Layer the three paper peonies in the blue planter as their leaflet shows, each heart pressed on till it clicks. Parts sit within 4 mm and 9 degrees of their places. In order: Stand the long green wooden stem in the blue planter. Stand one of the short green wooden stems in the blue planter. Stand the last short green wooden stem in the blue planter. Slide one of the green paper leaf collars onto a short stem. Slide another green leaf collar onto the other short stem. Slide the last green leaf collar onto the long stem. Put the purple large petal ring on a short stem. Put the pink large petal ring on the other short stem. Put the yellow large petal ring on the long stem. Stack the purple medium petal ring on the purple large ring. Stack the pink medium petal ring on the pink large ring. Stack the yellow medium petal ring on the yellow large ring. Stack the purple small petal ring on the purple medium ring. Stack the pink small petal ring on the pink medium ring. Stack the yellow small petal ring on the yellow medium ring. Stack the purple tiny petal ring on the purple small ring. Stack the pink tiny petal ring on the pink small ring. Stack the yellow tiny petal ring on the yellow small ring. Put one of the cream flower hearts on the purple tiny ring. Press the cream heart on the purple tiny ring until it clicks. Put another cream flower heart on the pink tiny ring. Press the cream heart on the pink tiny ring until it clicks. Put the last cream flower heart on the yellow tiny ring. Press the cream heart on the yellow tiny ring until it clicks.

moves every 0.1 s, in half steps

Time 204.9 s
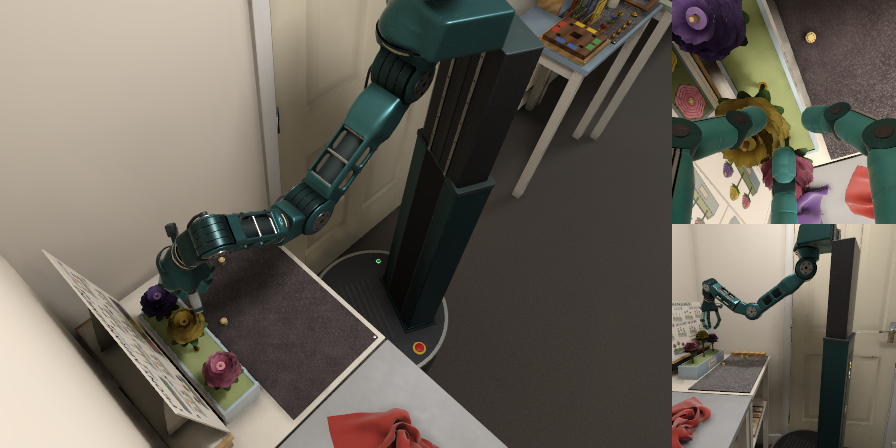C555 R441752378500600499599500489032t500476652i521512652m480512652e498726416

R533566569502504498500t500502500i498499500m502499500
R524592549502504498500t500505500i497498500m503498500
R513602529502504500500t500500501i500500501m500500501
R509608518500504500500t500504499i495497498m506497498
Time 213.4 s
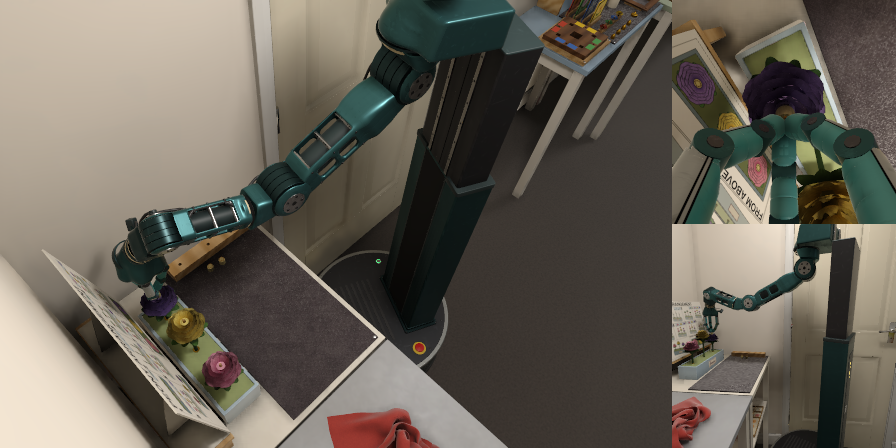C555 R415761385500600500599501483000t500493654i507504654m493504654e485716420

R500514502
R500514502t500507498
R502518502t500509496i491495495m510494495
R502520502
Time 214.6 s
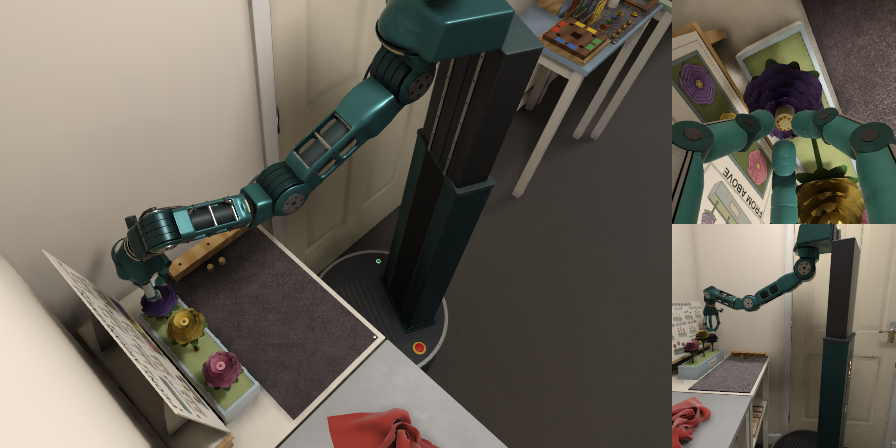C555 R415759385500600500599500483018t500482653i514508652m485509653e485716420

Rm498501500
hold
hold
hold
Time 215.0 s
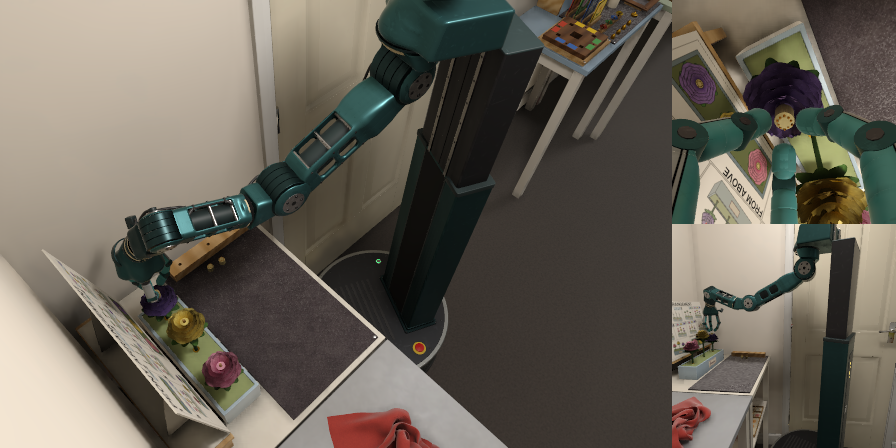C555 R415759385500600500599500483022t500481652i517510653m484509652e485716420

hold
hold
R506494521500496500500
R516492545502492500500
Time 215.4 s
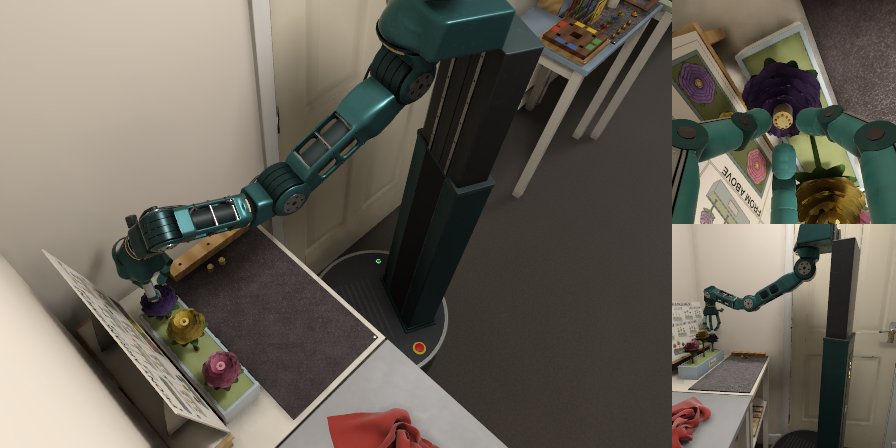C555 R416759386499600500599501484022t500481652i517510653m484509653e485717421

R527508568502490500500
R533528579502486500500
R531552580504484501500
R526568572504484501500
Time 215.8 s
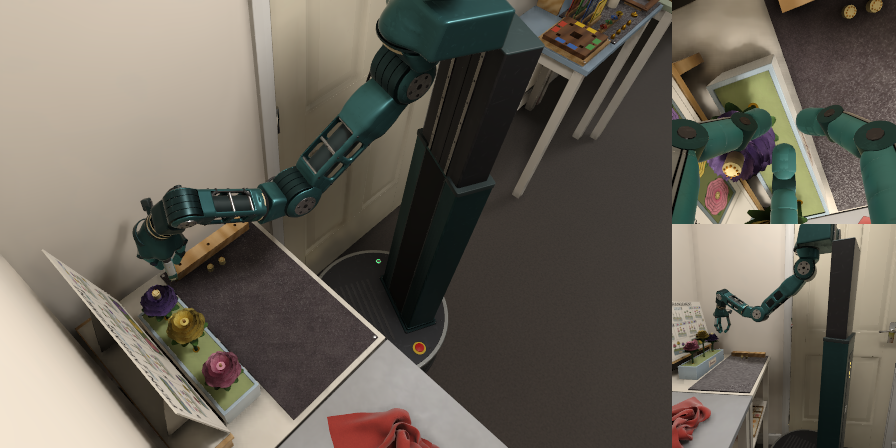C555 R422764402498600502600502494022t500481652i517510653m484509653e492733432

R526578563504484501500
R524580561504484503500
R524580559504486503500
R523582557504486503500
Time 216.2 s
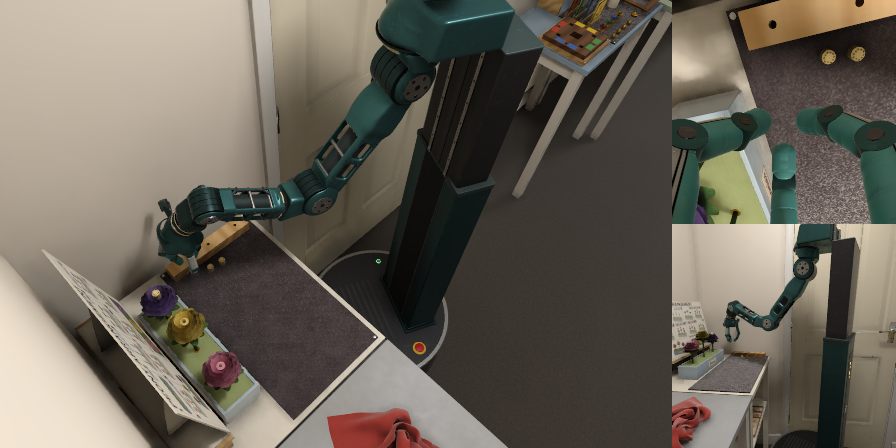C555 R427780415496600504600503505022t500481652i517510653m484509653e502745442

R523584557502486502500
R521582552502484502500
R517570544502488500500
R513556531502492500500
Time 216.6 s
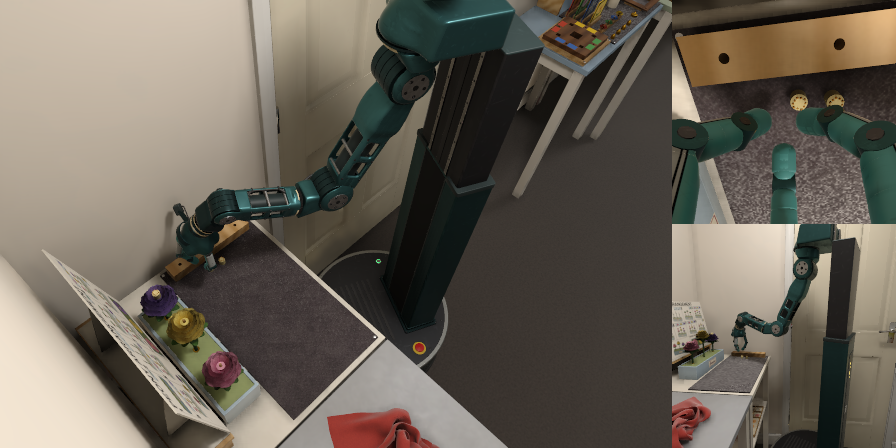C555 R431796425495600505599504515022t500481652i517510653m484509653e512751451

R505532515
hold
hold
R500498500
R500502500
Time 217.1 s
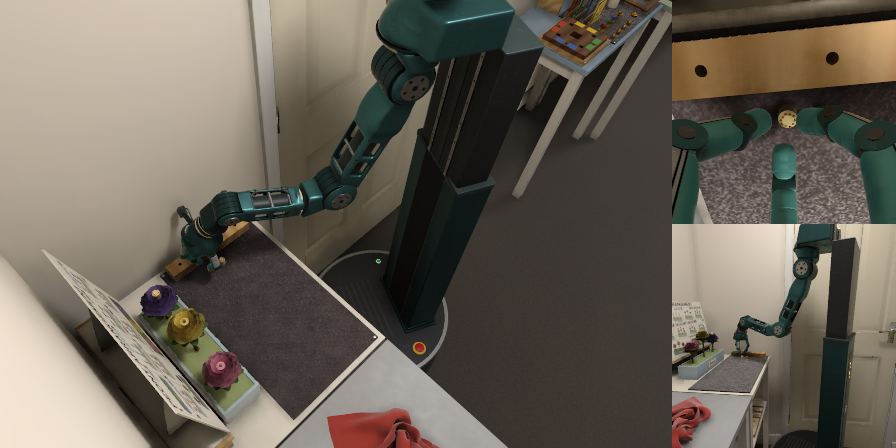C555 R432801428494600506598504517022t500481652i517510653m484509653e514752452

R502516500502498502500
R502532500
R502534500
R502528500
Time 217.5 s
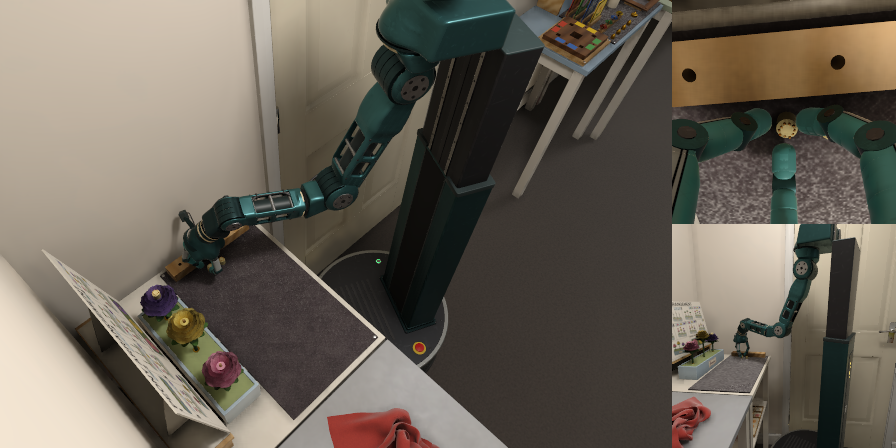C555 R432806428493600507598505518022t500481652i517510653m484509653e515753452

R500516500
hold
hold
hold
Rt500505500i495497500m504497500
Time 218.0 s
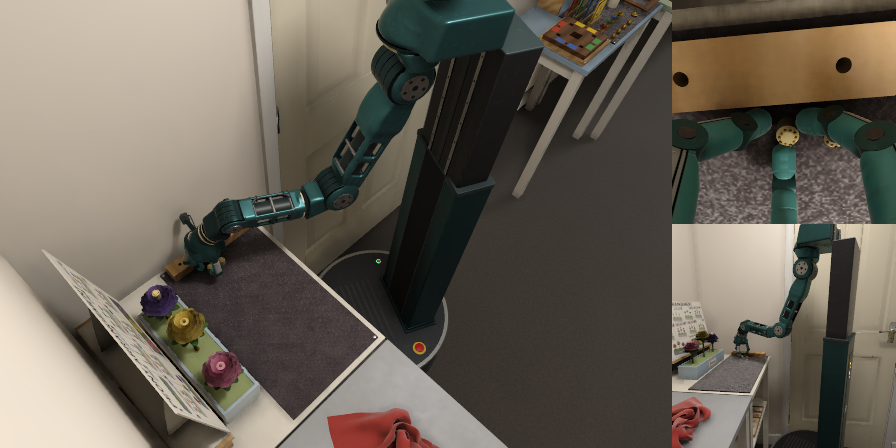C555 R432808428493600506598505518022t500481652i517510653m484509653e515753452

hold
Rt500505500i495497500m505497500
Ri499499499m503499500
Rt500503498i494497496m505497497
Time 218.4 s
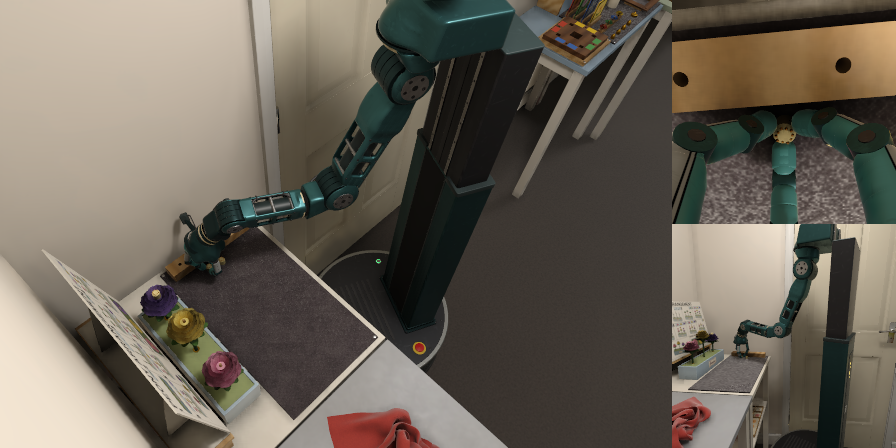C555 R432808428493600506598505518015t500485653i514508653m486508653e515753452

Rt500506497i490494495m509495495
Rt500508496i487493493m512493493
Ri488493494m511494494
R503486496
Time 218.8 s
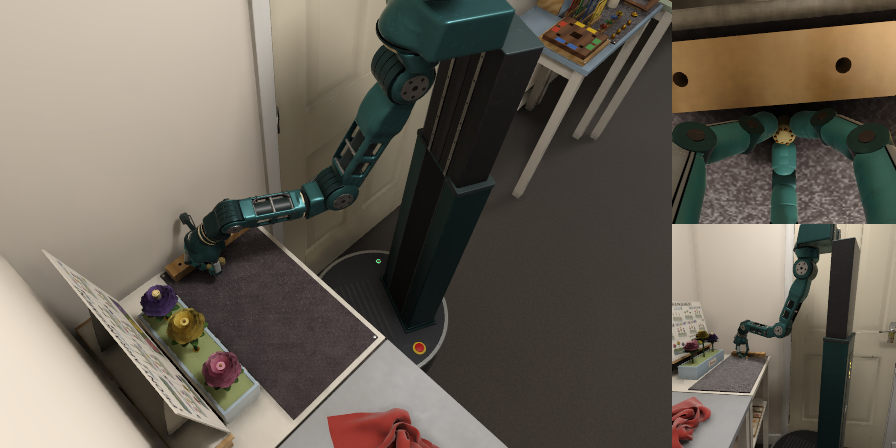C555 R433808428493600507598505518012t500486652i512507652m487507652e515753452

R508462489
R517438474
R530424456
R539418442
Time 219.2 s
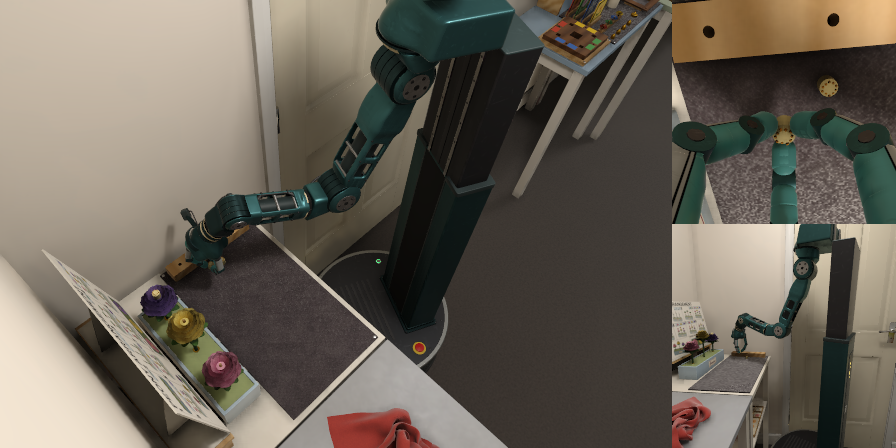C555 R437795421493600506598506518012t500486652i512507652m487507652e516753450

R540418436
R538420432
R537422429498500498500
R537424425
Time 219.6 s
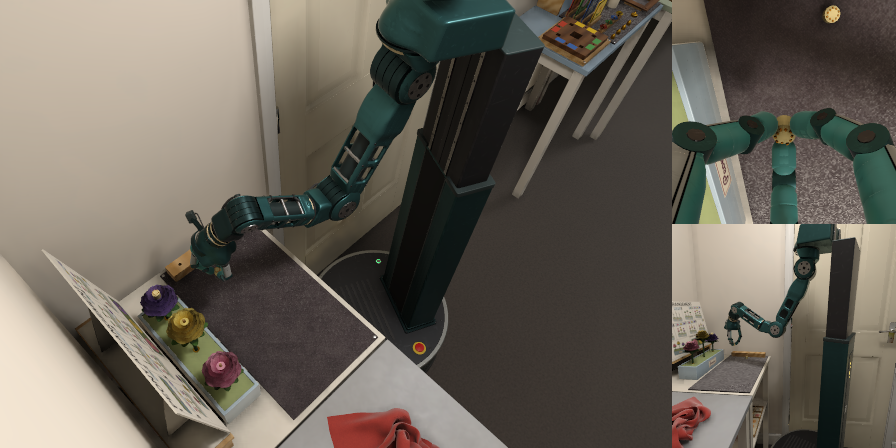C555 R445778407493600506598506518012t500486652i512507652m487507652e515751443

R536426421
R533432416
R530438412
R527446405
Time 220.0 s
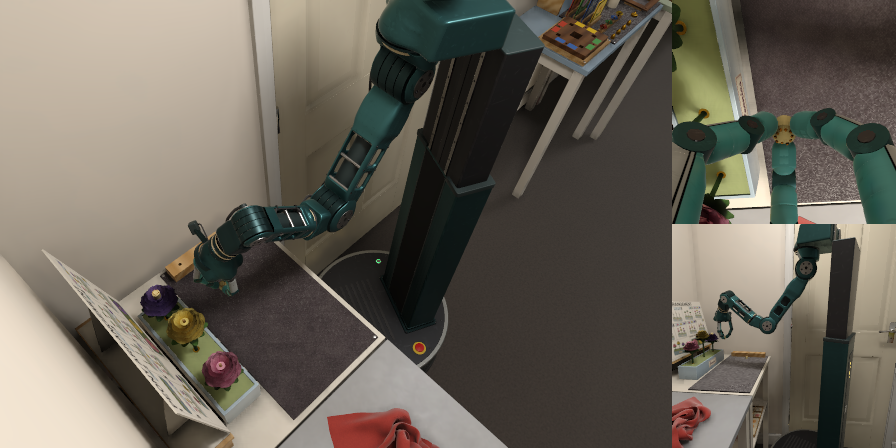C555 R452764389493600506598505518012t500486652i512507652m487507652e511745431

R521458400
R516472395498498498500
R509486390
R503496389
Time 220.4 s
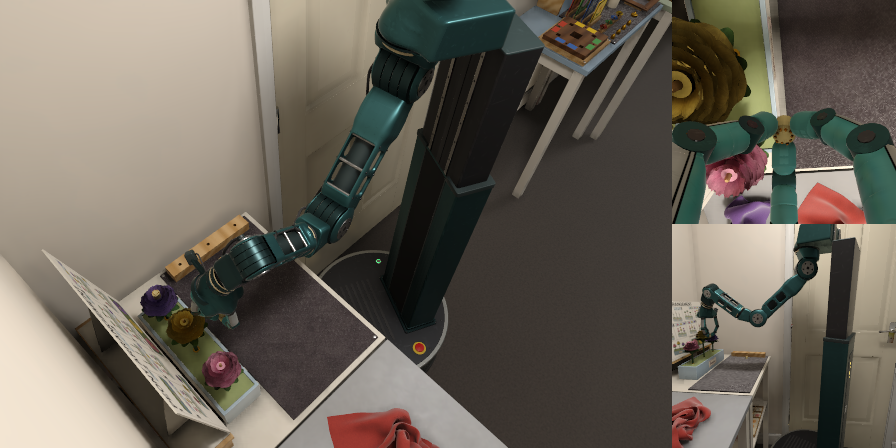C555 R455759366495600506598504519012t500486652i512507652m487507652e509734416

R501500387
R501506399
R502512419
R501512449
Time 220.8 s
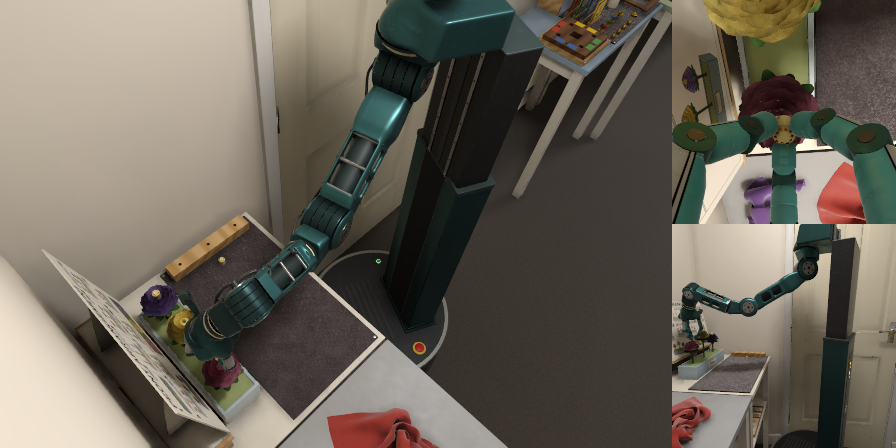C555 R455760347495600506598504519012t500486652i512507652m487507652e508721403

R500506478
hold
hold
hold
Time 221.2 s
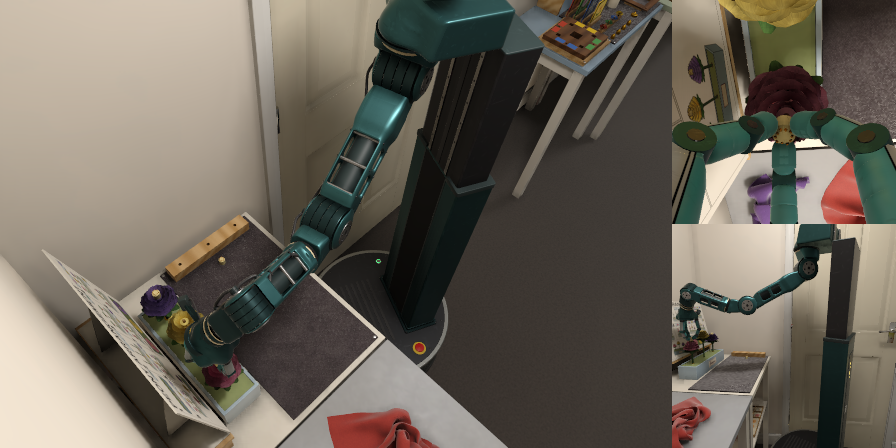C555 R455761345494600505598505519012t500486652i512507652m487507652e508718401

hold
R502506502t500508496i490494494m511493493
R502510502
R502514500
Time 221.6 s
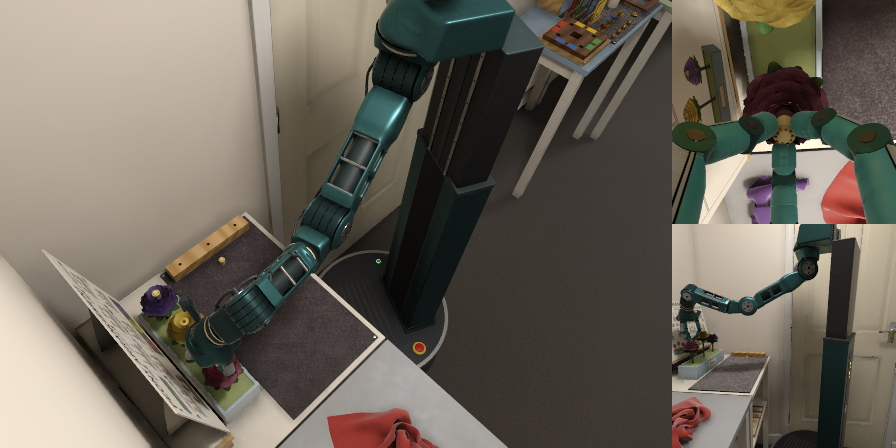C555 R455762345494600505598505519012t500486652i512507652m488507652e508719402

R502514500
hold
hold
hold
Rt500507497i491494495m509494495
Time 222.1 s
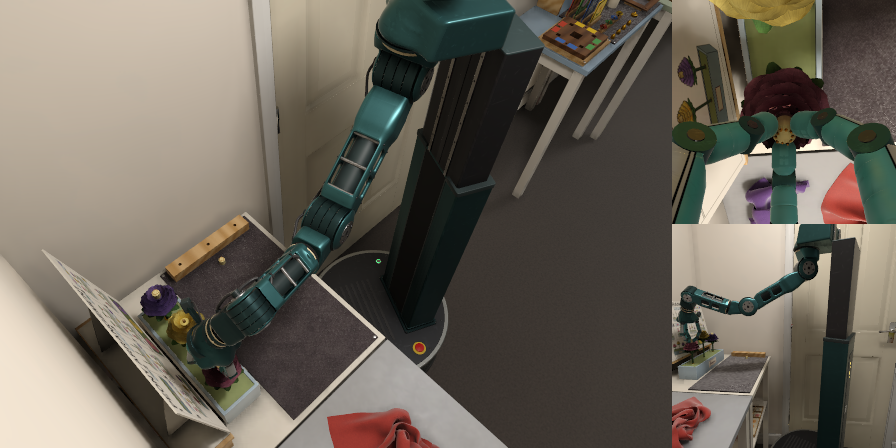C555 R456764345494600505598505519012t500486652i512507652m488507652e509720402

Rt500503499i496497498m504497498
Rt500499500i501500500m499500500
hold
Rt500498500i501501500m499501500
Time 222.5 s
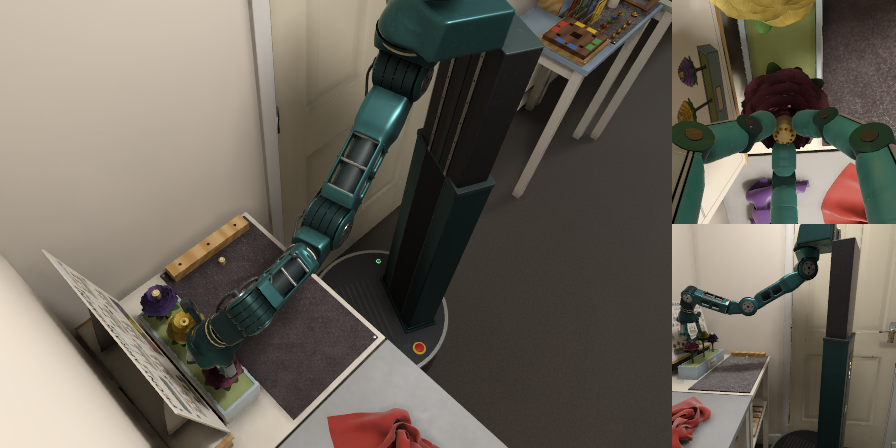C555 R456764345494600505598505519016t500484652i514508653m486508652e509720402

Rt500498500i502501500m498501500
Rt500498500
hold
hold
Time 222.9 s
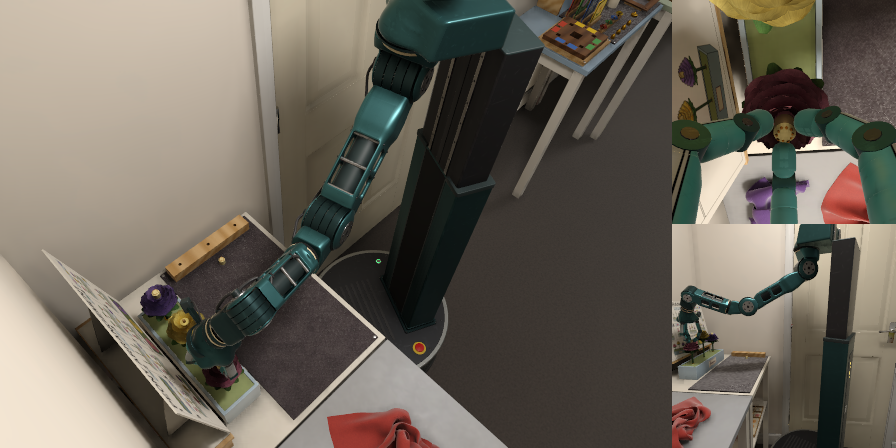C555 R456764345494600505598505519019t500482652i515509653m485509652e509720402

R498492500498500498500
R498482502495500495500
R498480502493500493500i501501500
R499488504493500491500t500499500
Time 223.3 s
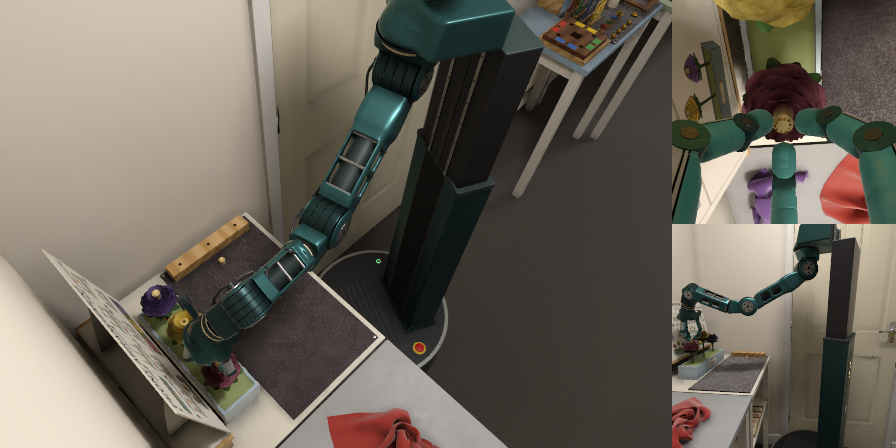C555 R456761345498600501598501519020t500482652i516509653m484509652e507720403

R500492502m499501500
hold
hold
hold
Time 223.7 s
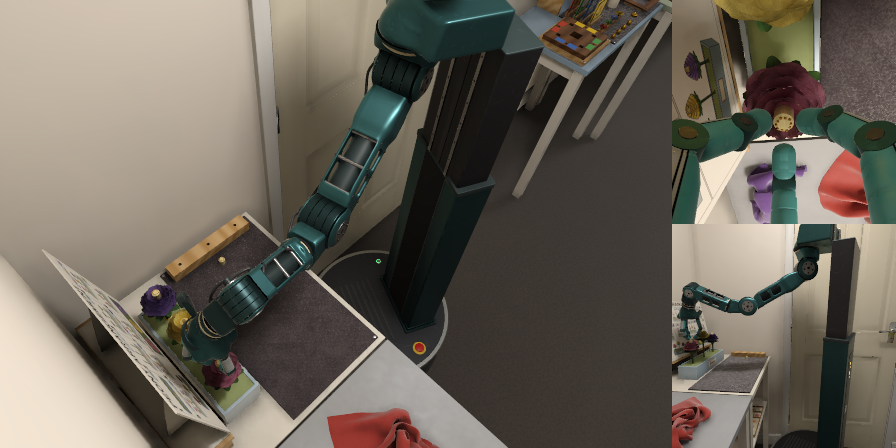C555 R455760346500600500598500519022t500481652i517510653m483510652e507719403

hold
hold
Rt500501500i499499500m501499500
Rt500505500i495497500m504498500
